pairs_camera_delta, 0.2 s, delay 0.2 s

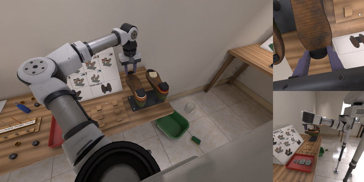R -36 -116 649, -1 65 76, -94 26 -24, 40. Base. Camera 609, 0 -64 -76

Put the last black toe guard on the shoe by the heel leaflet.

position x=+0 y=+8 z=+12 rotation rx=+0.4 ry=+0.0 rz=+0.0 grip=-9 | base forward=+0 left=+0 turn_left=+0.0
